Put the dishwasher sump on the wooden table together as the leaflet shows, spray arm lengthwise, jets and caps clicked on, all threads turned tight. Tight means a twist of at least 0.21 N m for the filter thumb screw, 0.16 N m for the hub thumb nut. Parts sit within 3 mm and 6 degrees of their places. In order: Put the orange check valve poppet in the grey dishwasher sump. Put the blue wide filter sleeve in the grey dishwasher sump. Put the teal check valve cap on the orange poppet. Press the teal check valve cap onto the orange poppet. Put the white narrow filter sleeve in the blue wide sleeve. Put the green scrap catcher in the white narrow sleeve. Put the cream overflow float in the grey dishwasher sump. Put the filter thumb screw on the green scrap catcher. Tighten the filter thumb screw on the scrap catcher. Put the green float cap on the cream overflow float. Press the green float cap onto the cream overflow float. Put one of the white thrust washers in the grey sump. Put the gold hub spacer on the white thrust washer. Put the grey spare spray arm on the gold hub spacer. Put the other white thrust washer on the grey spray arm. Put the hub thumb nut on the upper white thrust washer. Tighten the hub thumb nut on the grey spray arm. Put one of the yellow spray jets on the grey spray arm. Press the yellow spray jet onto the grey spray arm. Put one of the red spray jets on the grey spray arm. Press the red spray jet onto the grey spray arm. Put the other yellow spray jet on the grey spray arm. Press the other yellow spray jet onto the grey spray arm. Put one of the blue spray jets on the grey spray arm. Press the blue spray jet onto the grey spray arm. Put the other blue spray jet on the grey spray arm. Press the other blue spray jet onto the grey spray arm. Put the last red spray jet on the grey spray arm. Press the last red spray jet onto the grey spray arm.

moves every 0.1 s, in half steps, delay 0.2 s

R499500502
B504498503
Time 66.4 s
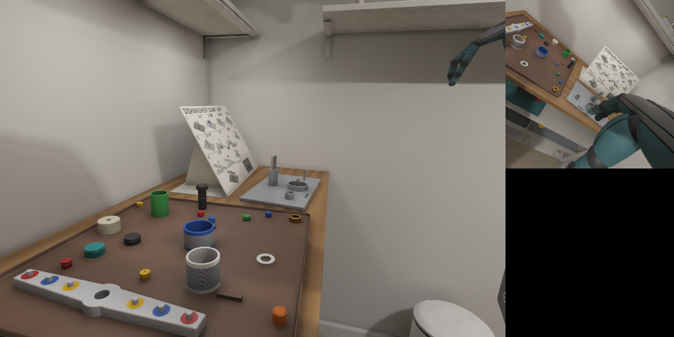C513 R609486389500600500415500553081t513490603i518589604m503590605e621461305

B513495510
B525490520
B537485530
B547481537
B554479542
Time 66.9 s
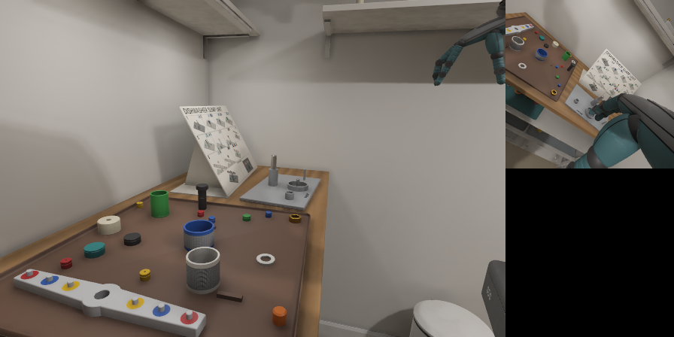C513 R599486396500600500412500548081t513490603i518589604m503590605e615461312

B557479545
B557479546
B554479543
B548481538
B539485531
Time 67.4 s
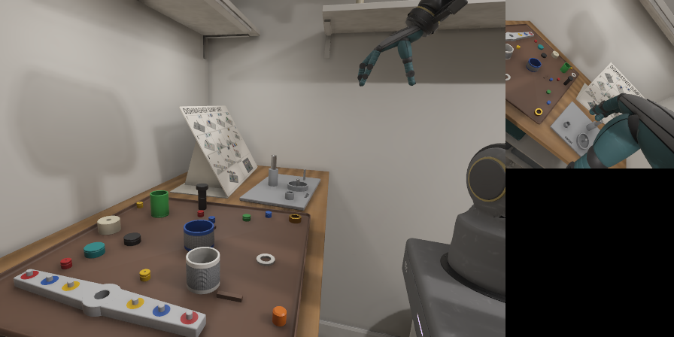C513 R566486414500600500406500533081t513490603i518589604m503590605e596461333

B527490523
B515494512
hold
hold
hold
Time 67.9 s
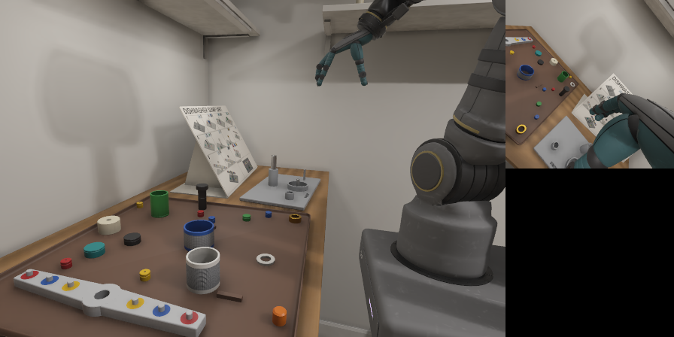C513 R550486420500600500403500526081t513490603i518589604m503590605e586461342

hold
hold
R498504501
R498518501e500518500
R498534501e500536500
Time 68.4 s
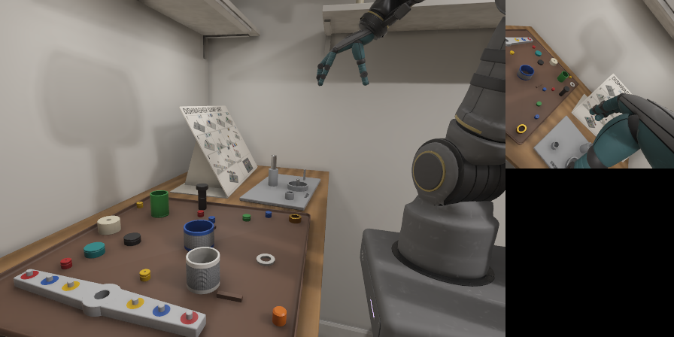C513 R551486419500600500404500526081t513490603i518589604m503590605e586461341

R498546501e501548502
R498542501e500546500
R498530501e498532501
hold
hold
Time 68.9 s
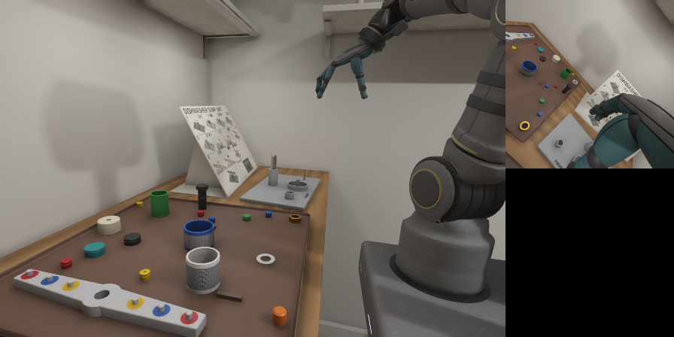C513 R551494419500600500404500526081t513490603i518589604m503590605e586470341

hold
hold
hold
Ri501500500m501500500
Ri502500500
Rm502500500
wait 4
R481502496500492500500t500502501i500495501m500498500
R460506489500482500500t500507501i500490501m500492500
R434514478500472500500t500512501i500486501m500488500
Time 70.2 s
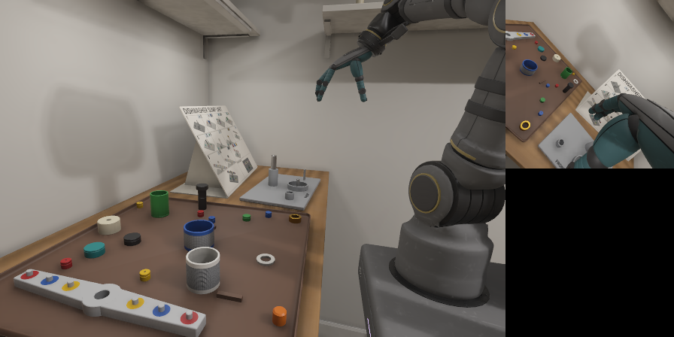C513 R551495419500600500403500526081t513490603i520589604m506590605e586470341

R415522470500464500500t500511501i500488500m500488500
R405532461500458500500t500509500i500489500m500488500
R399540452500456500500t500505499i500490500m500488500
R398546446500456500500t500504498i500496500m500490500
R400548438498456501500t500508500i500496500m500495500
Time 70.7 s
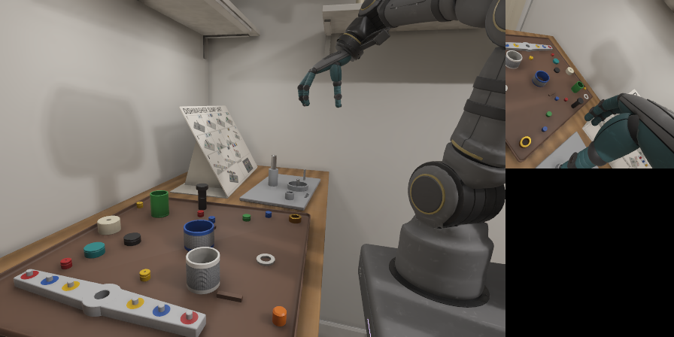C513 R534500413500600500400500500055t513504606i520570606m505573605e587469345

R404552430498456501500t500502500i500497500
R412554423498456501500t501512499i500492499m500494498
R421556415500456500500t500503500i501500500m500499500
R429556410501456502500t500501500i500501500
R440558401501458502500t499500500i500503500
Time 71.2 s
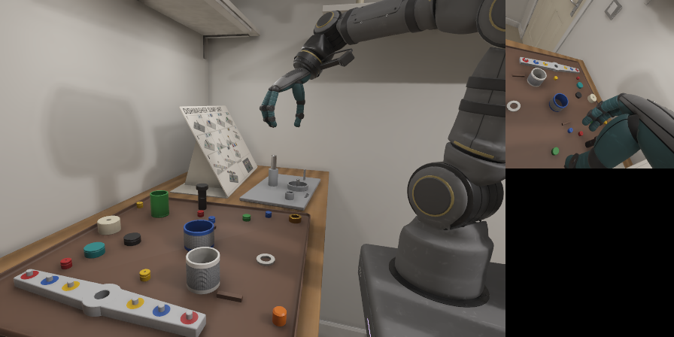C513 R513511397501600500406501466036t513513604i520561605m505563604e586468350

R453558395498458501500e492500503
R467560391498458501500t500501500
R477562392498458501500
R489562389500458500500
R499562390500460500500
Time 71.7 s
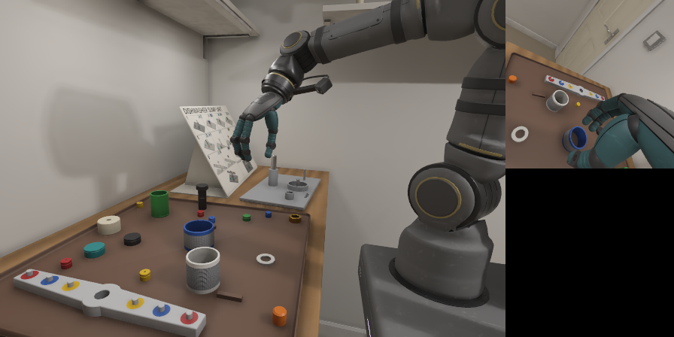C513 R501525373500600500423500436038t513514605i520564605m505565605e585468351

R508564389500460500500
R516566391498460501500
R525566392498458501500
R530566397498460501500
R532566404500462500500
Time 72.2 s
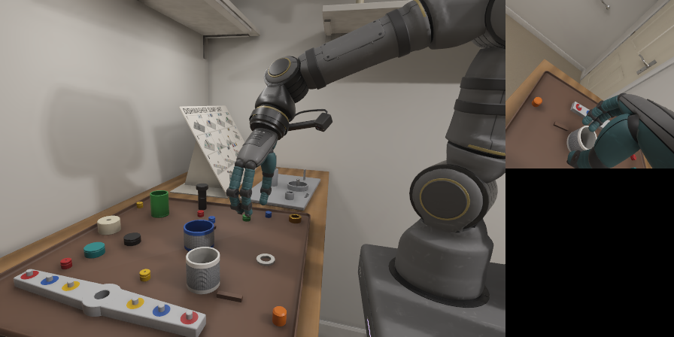C513 R503540347500600501448500414038t513514605i520564605m505565605e585468352

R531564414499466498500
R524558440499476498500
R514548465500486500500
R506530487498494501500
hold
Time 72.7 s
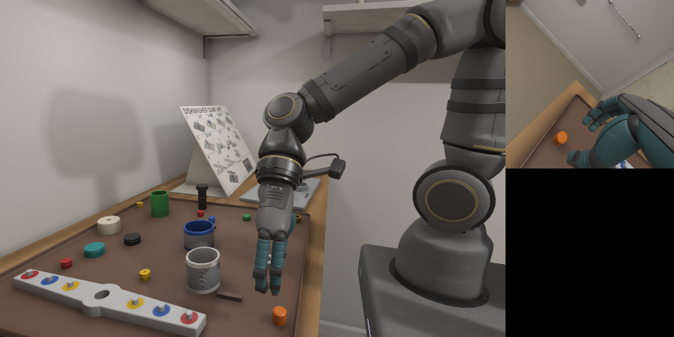C513 R509555327500600500472501404038t513514605i520564605m505565605e580468355

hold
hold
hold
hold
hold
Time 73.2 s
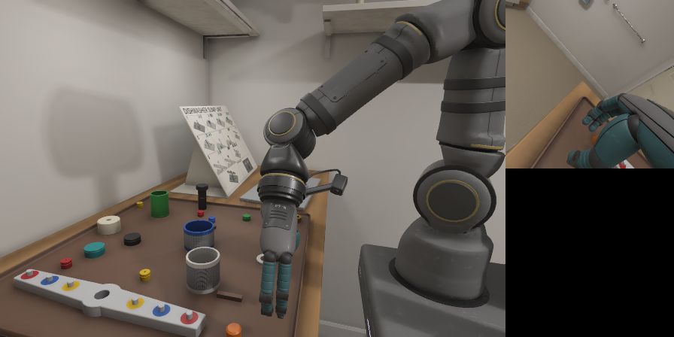C513 R510558326500600500474500404038t513514605i520564605m505565605e579468356

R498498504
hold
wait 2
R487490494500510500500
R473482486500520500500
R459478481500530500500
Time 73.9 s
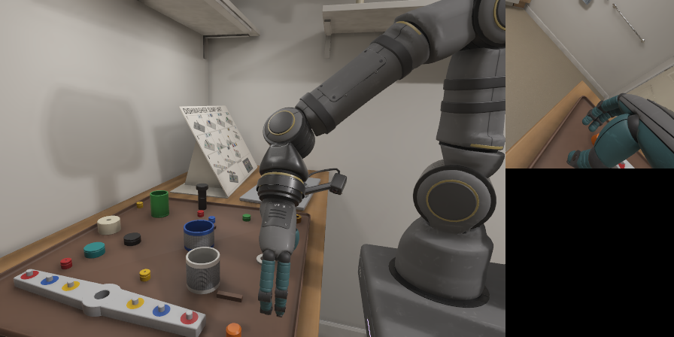C513 R509557326500600500472500404038t513514605i520564605m505565605e579468356

R451482479500536500500
R447490476500542500500
R449500475500542500500
R461514479500532500500
R473524486498520501500
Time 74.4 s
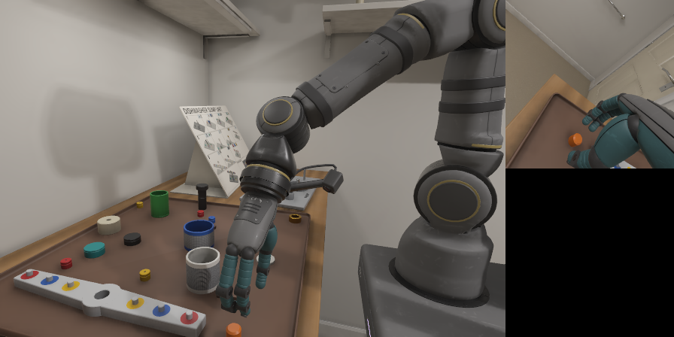C513 R499554321500600500446501416038t513514605i520564605m505565605e576468357

R485520495
hold
hold
hold
R503512501t500503500i500497500m500497500
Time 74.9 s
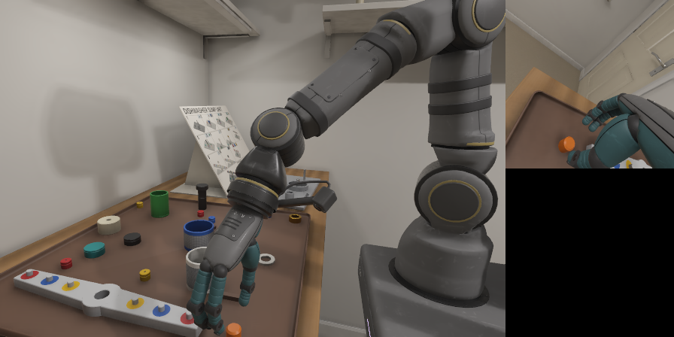C513 R495557319500600500439500421038t513514605i520564605m505565605e572468360

R506524501t500505500i500495500m500495500
R504532502t500505500m500495500
R501530502t500505500i500495500m500495500
R500522500t500505500i500495500m500495500
R500514500t500504500i500495500m500495500
R501508502t500505500i500495500m500495500
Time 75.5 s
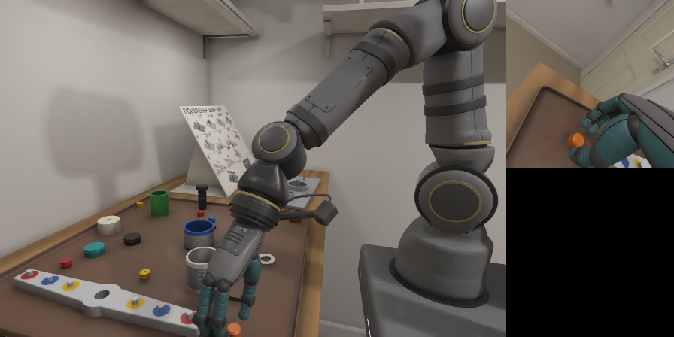C513 R496563319500600500439500421026t513520605i520558605m505558605e568469362

Rt500505500i500495500m500495500
R499500503t500505500i500495500m500495500
Rt500505500i500495500m500495500
Rt500502500i500499500m500499500
Rt500506498i499498499m500498499
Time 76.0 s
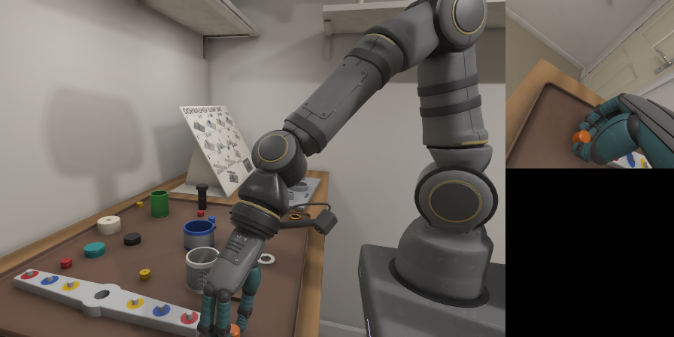C513 R496564319500600500439500421013t513525605i520551606m505551606e567469362

Rt501510496i499496498m500497497
Rm500496498
Rt501510497i499495498m500495498
Rt500509498i499495499
R498492501
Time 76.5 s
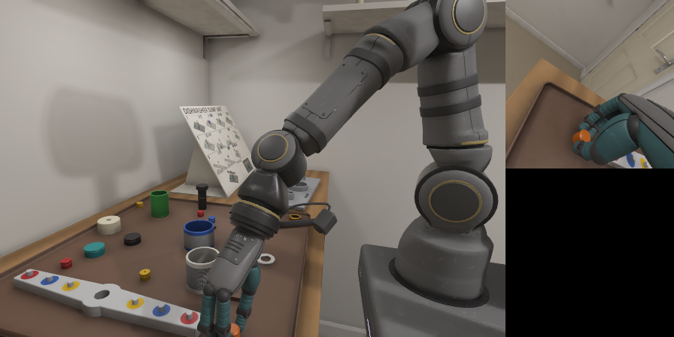C513 R496564319500600500439500421012t513527604i520551605m506551605e567469362

R498484501
R501474502
R500468504500502500500
R499460522500506500500
R499454543500514500500
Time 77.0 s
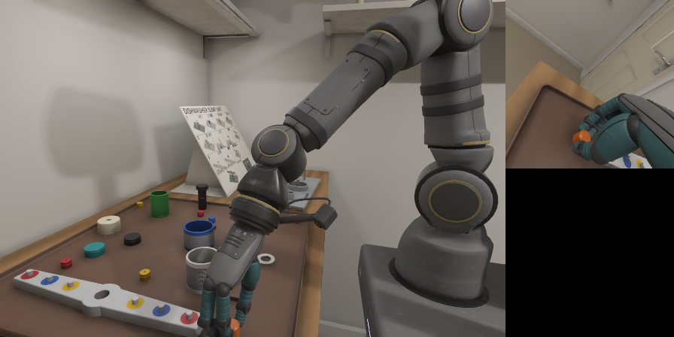C513 R496561319500600500439500421012t513527605i520551606m506551605e571468360

R500452575500524500500
R502454598500532500500e560500456
R505460613500536500500e552504455
R506464619502538499500e539506461
R510476621501538497500e527506471
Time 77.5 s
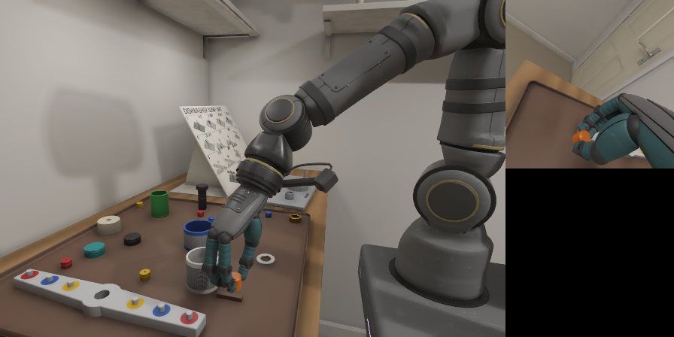C513 R496551333499600500427499432012t513527605i520551606m506551605e583468352

R514484624499540498500
R516492624500540500500
R519496625502540499500
R523498623502540499500t502509497m499495498
R524500622502542499500
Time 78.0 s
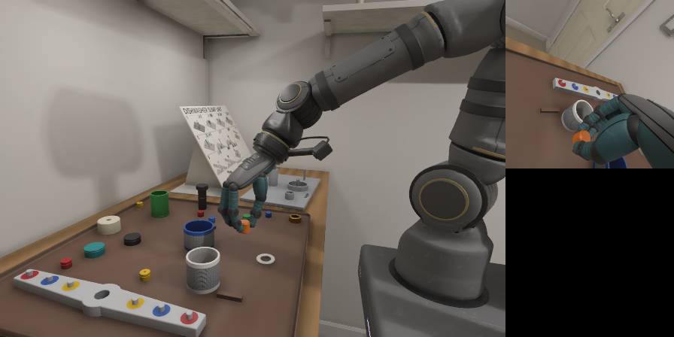C513 R498547361500600499409499458012t513527605i520551606m506551605e587469348

R529500621502542499500
R531502622502542499500
R533504621500542500500
R537504619500540500500
R538504618502540499500
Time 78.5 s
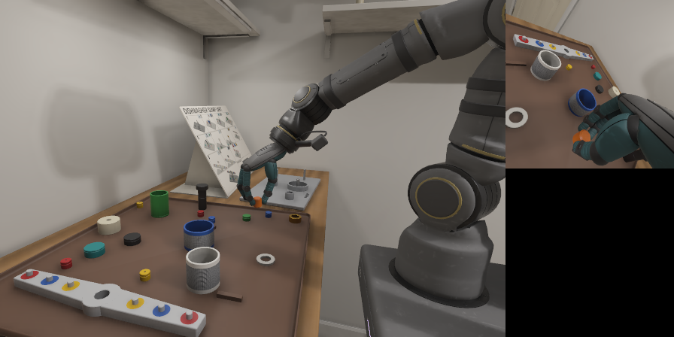C513 R505547389500600500401500490011t513527604i520551606m505550605e585468350

R543506617502540499500
R546508615502542499500
R549508616502542499500
R550510613502540499500
R553512611500540500500
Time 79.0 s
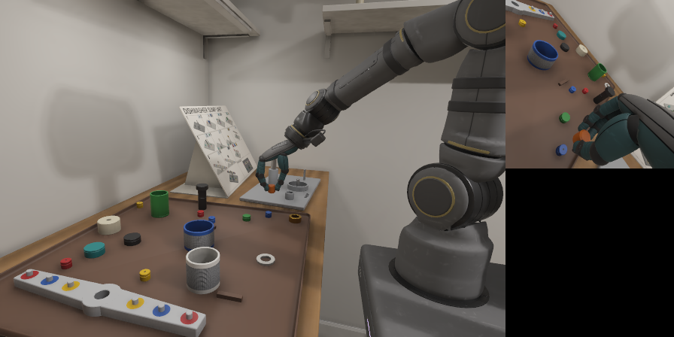C513 R514548416500600500403500522011t513527604i520551606m505550605e582468358

R552516602500538500500
R546520589502534499500t500509498i499494498
R533526564502524499500
R519530538
R508524516
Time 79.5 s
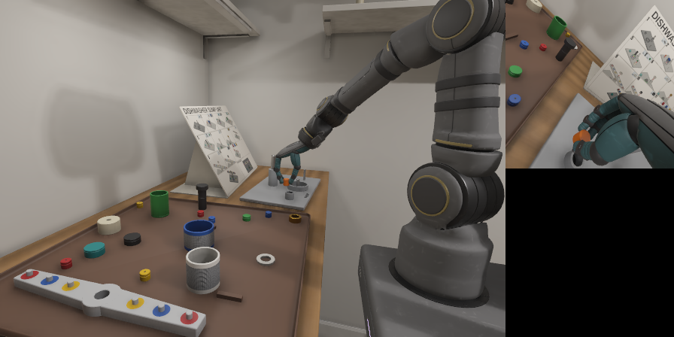C513 R526552440500600499413501550011t513526604i520550606m505550605e579468368

R503512505500502500500
hold
hold
R497500499502500499500
hold
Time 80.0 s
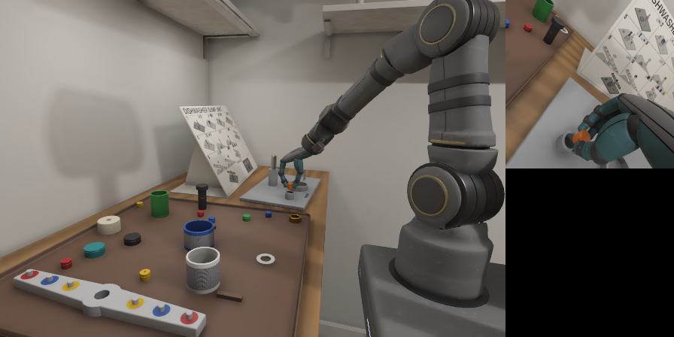C513 R528555443500600500415500553011t513526605i520550605m505550605e579468370

hold
R499498494498500504500
R500496488497500507500
R500496488
hold
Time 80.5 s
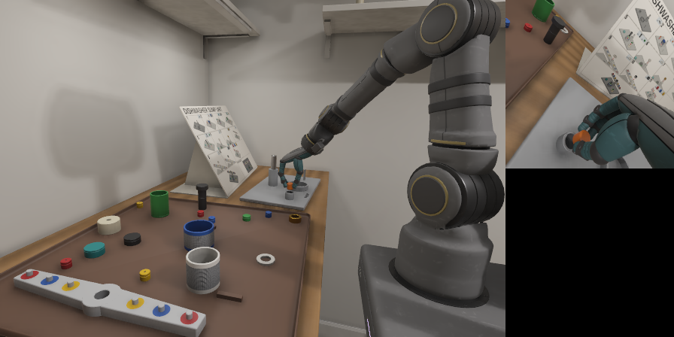C513 R527555442499600499415500553011t513526605i520550605m505550605e579468369

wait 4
R500500500
hold
hold
R498506501498500501500
R499510503
R499512503
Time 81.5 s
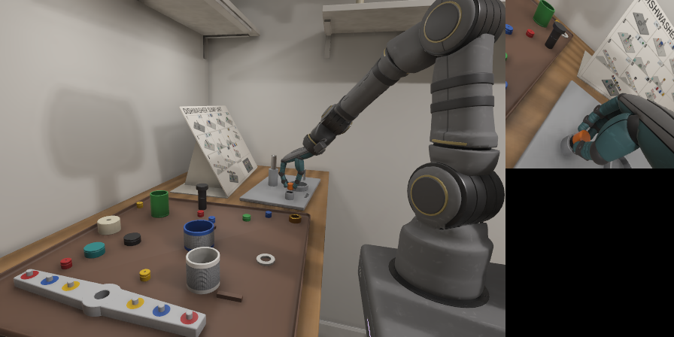C513 R527555441498600499415499553011t513526605i520550605m505550605e579468369

R499510503
R500510500
R500510500
R498510501
R498510501
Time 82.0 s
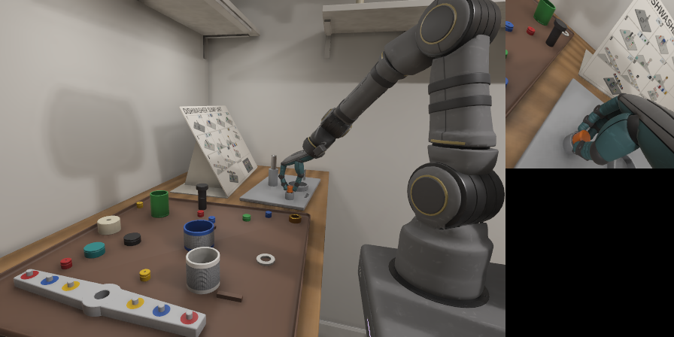C513 R527558441497600498415499553011t513526605i520550605m505550605e579468370

hold
Rm500497499
hold
hold
Rt500505499i500497499m500498500
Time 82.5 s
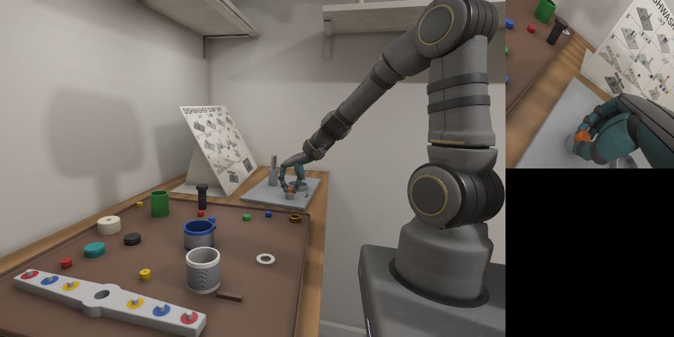C513 R527559441497600499415498553011t513526605i520550605m505550605e578469371

Rt500499500i500499500m500499500
Ri500501500m500501500
Rt500499500i500502500m500502500
Rt500499500i500503500m500503501
Rt500498500i500503500m500504501
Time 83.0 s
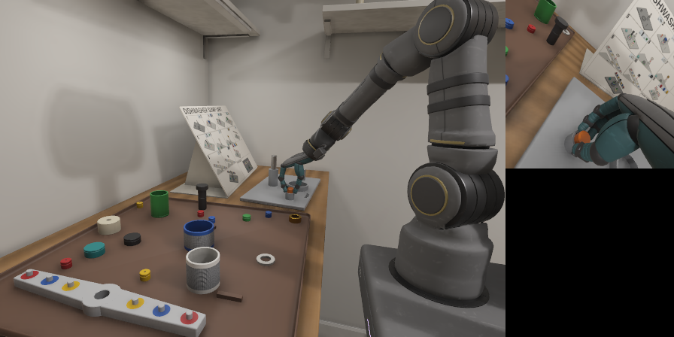C513 R527559441497600498415498553014t512524605i520551605m505550604e578469371

Rt500495499i500506500m500509501
Rt500497499m500510501
Rm501510502
Rm501504501
Rm500499500
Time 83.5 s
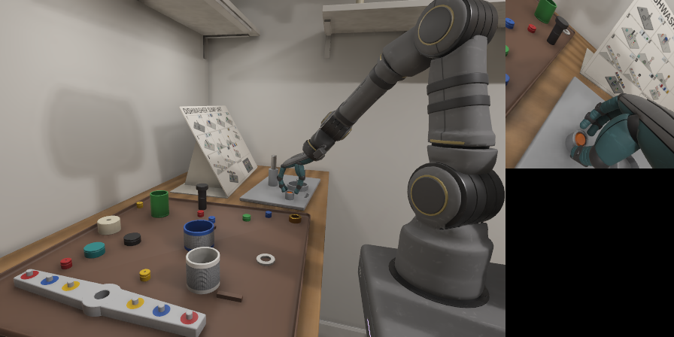C513 R527559441497600498415499553026t512520604i520557605m505560605e578469371

Rm500497500
hold
hold
R486488497t500494501i500507500m500506500
R470474493t500488501i500512500m500512500
R441462485t500484500i500516500m500516500
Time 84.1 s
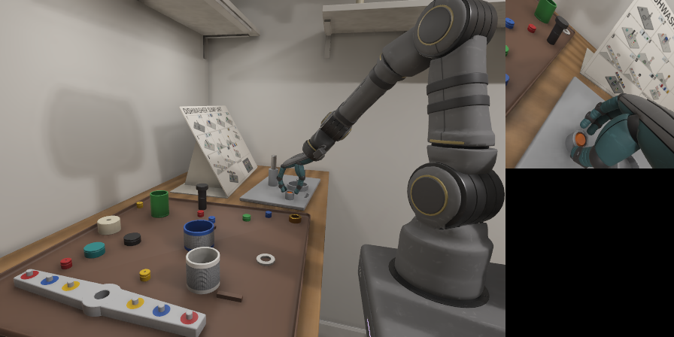C513 R527559441497600498415499553026t512520604i520558605m506559606e578469371

R420458477t500482500i500517500m500517500
R400456468t500484499i500514500m500516499
R393458461
R390460449502500499500i500505500
R394462439
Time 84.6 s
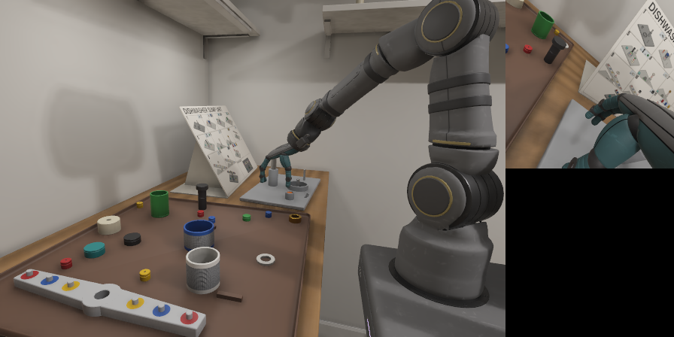C513 R511550436498600498415499553073t512497605i520582606m506582605e577468369

R400464428
R409468418499500498500
R417480408
R426490400
R439504392
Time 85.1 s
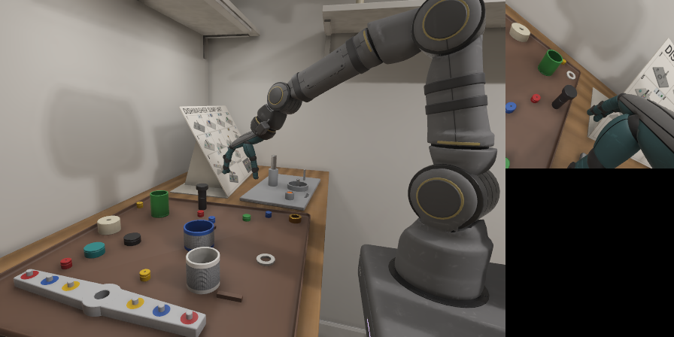C513 R488542420499600499415500553079t512494604i520585606m506585605e573469368

R449512385500500500500
R461520381
R471524379502500499500
R483528386
R490530398
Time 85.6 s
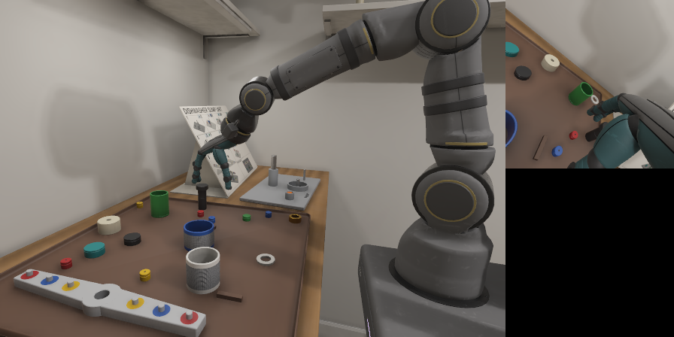C513 R476544394500600500415500553079t512494604i520585606m506585605e571469364

R495536428
R497536457
R499526484
R500512496
hold
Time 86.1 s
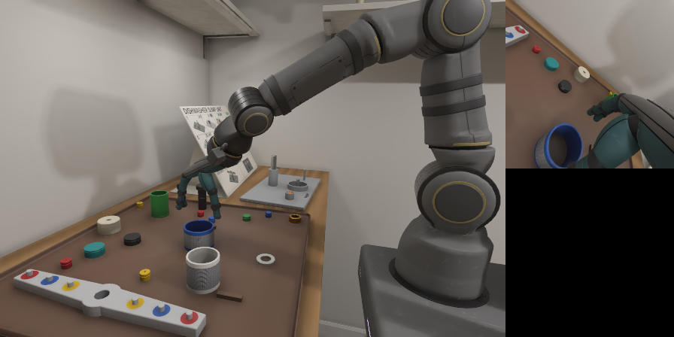C513 R475552375500600500415500553079t512494604i520585606m506585605e568469363

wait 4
R499498503
hold
hold
hold
R501512502t501507501i500498500m500494501
R504524502e490502511
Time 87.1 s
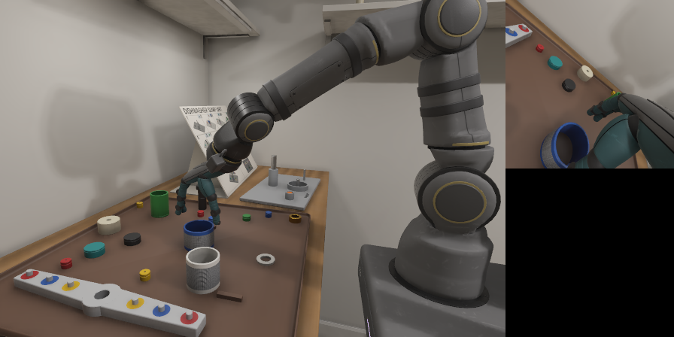C513 R475552376500600500415500553079t512494604i520585606m506585605e568469363

R504532502t500506500i500498499m500495500
R503532501t500504500i500497500m500495500
R500526500t500503500i500496500m500495500
R500518500t500504500i500496500m500495500
Rt500504500i500497500m500495500
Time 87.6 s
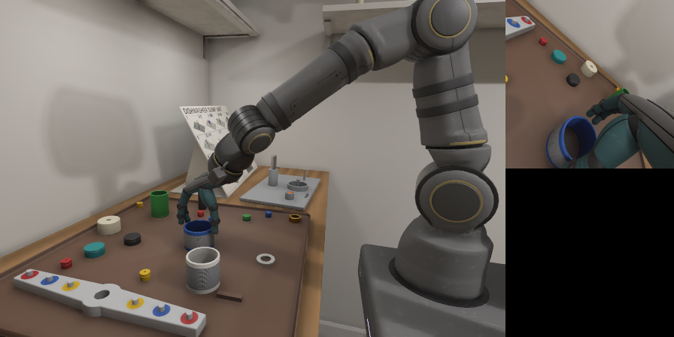C513 R475558376500600500415500553064t513502605i520580606m506577605e565470365

Rt500504500i500497500m500495500
R499500503t500504500i500496500m500495500
Rt500499500m500500499
Ri500496500m500501500
Ri500496500
Ri500496500
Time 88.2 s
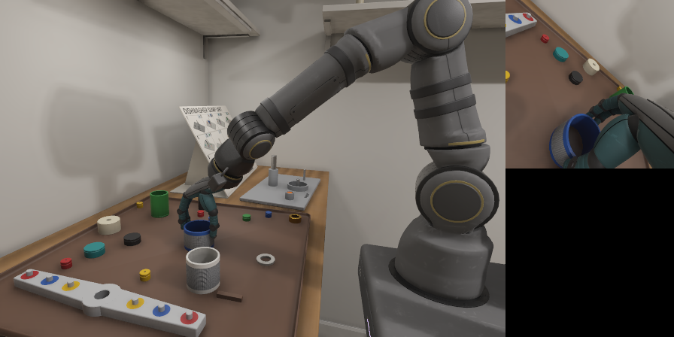C513 R475559376500600500415500553056t513504605i520573606m506573605e565470366

Rt500502500i500501500m500499500
Rt500507500i500499500m500496500
R500498500t500512500i499497500m500495499
R500492500i499495500m500495499
R500484500t501511500i499494500m500494499
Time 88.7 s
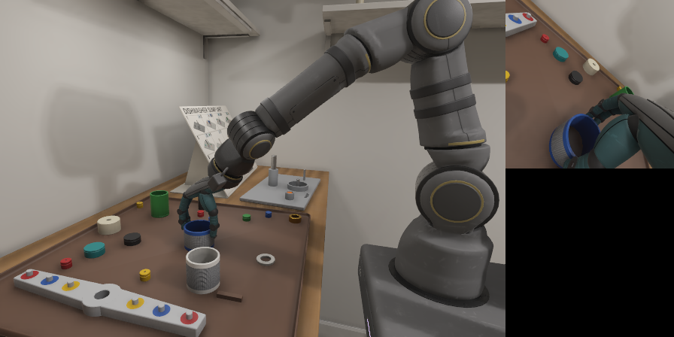C513 R475559376500600500415500553054t513506605i520573606m506572605e565470366

R499474503
R501466506
R509462525500502500500
R517460550
R530464582500504500500
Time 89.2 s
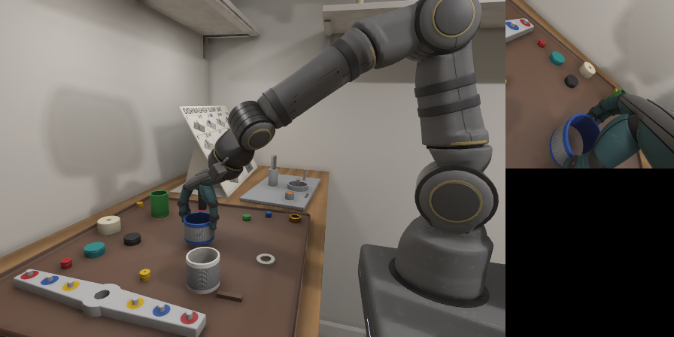C513 R476554377500600500415500553053t513506605i520572606m505572605e568469364

R540470605
R549476616500504500500
R553480618500504500500
R557482618501504497500
R561484615501504497500
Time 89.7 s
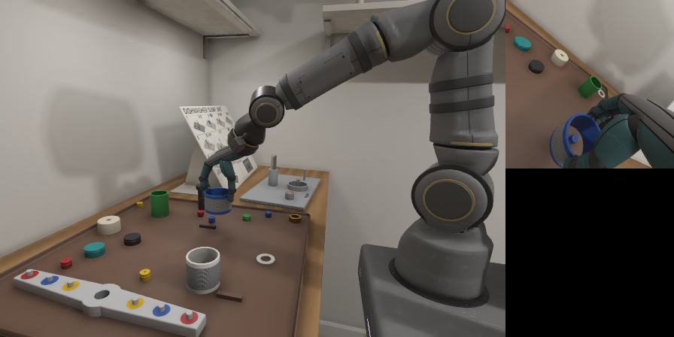C513 R486547402500600500417500556053t513506605i520572606m505572605e575468363

R564486613502504499500
R567488611500504500500
R571490609500504500500
R572492608502504499500
R576494606
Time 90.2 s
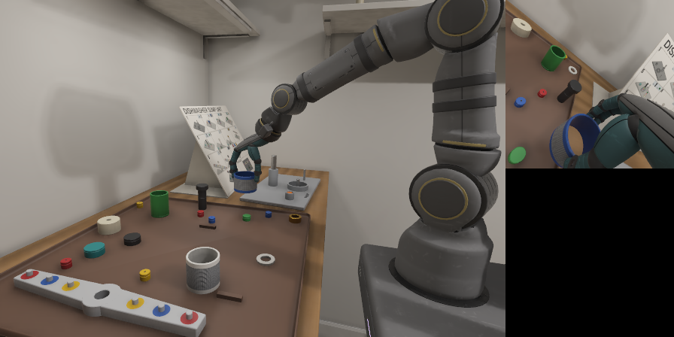C513 R499544426500600499419500558053t513506605i520572606m505572605e577468365

R579494604502502499500
R584496601
R587498597500502500500t500510499
R590500595
R590506590502504499500
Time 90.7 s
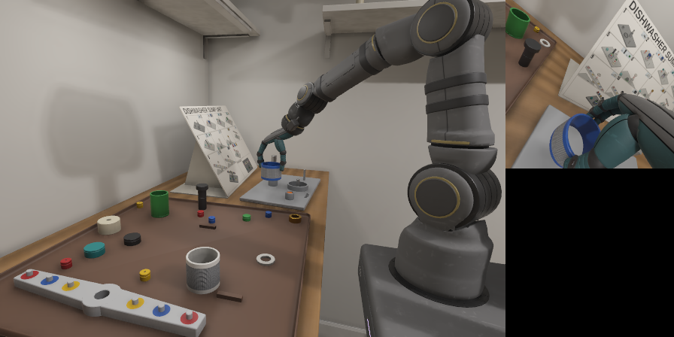C513 R518543449500600500420500560053t513507605i520572606m505572605e576469372

R584518582
R574530569
R550542546
R525544522
R506532506
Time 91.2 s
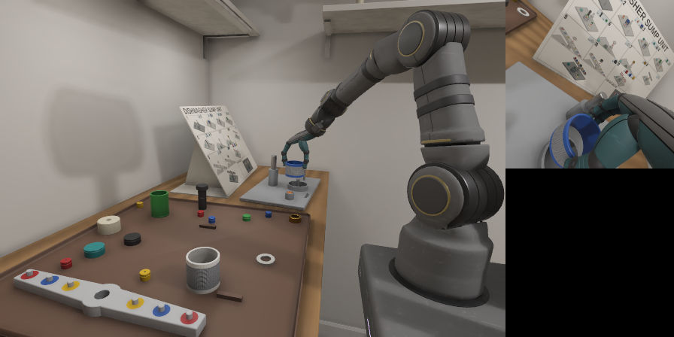C513 R536547467500600500421500561053t513506604i520572606m505571605e576472383

hold
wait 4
R499500498
hold
hold
R497500499
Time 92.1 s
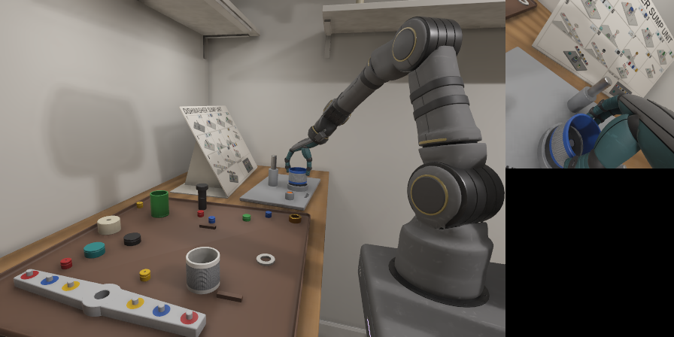C513 R537552468501600501421500561053t513506604i520572606m505571605e575472384

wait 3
R502500499503500508500
R503502498505500516500
R506506499507500515500
R506508499506500510500
R505506497
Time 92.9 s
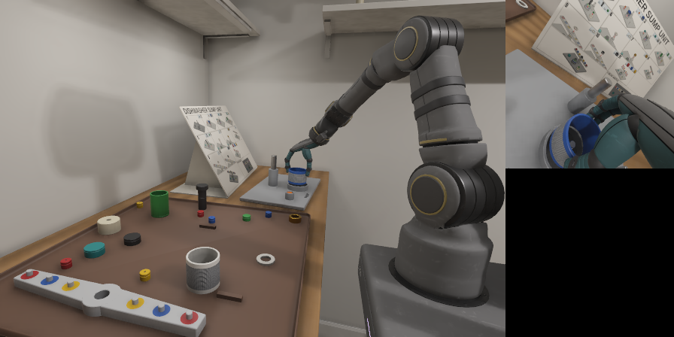C513 R537552467495600502421494561053t513506604i520572606m505571605e577472384

R505504497
R502504496
R501506497498500497500
R498508501494500494500
R495510503491500489500
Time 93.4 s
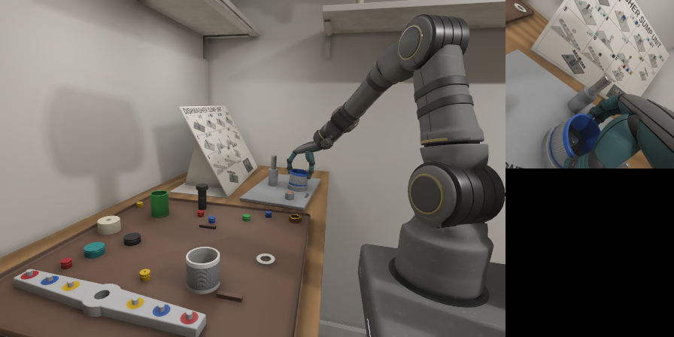C513 R538553467492600505421491561053t513506604i520572606m505571605e578472384

R493512504491500489500e496508517
R493512504494500490500
R498510504497500495500
R497506502
R498504501
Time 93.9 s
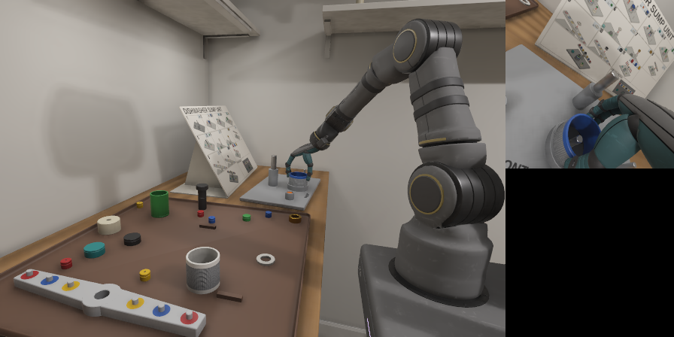C513 R537556467499600499421500561053t513507604i520572606m505572605e576473387

hold
hold
hold
R499502498t500505500i500497500m500497500
Rt500501500i500499500m500499500
R500500500t500499500i500501500m500501500
